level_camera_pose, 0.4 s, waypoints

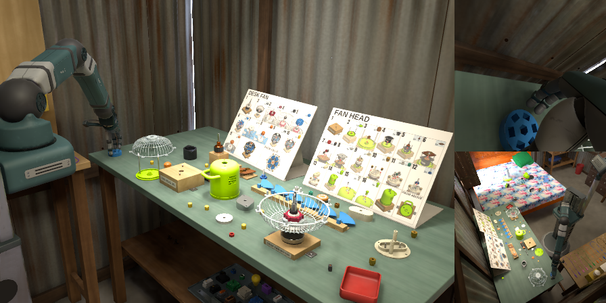R -497 590 1689, 0 100 0, 3 0 100, 70, tips 15 4 124, 22 89 125, 4 89 125. Base. Camera 615, 0 33 94, 100 0 0
R376647672500600500503500600070t500500500i500500500m500500500 B500500500

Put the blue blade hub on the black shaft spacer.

R376650672500600500504500600070
